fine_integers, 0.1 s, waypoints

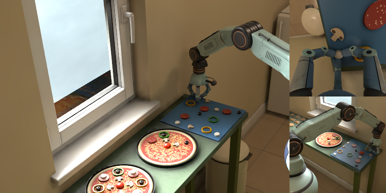R 565 -305 14, 0 0 -100, 71 70 0, 19, tips 0 -15 133, 17 10 132, -15 10 133. Base. Camera -81 1436 1097, 42 -76 -50, -89 -46 -5
56545,-30477,1440,12076,28990,-62,1886,0,-1501,13260,1661,969,13237,-1532,953,13291,0,0,0

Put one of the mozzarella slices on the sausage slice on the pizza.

56546,-30474,1493,12075,28992,-63,299,0,-1425,13108,1109,609,12991,-980,540,12939,15,36,0
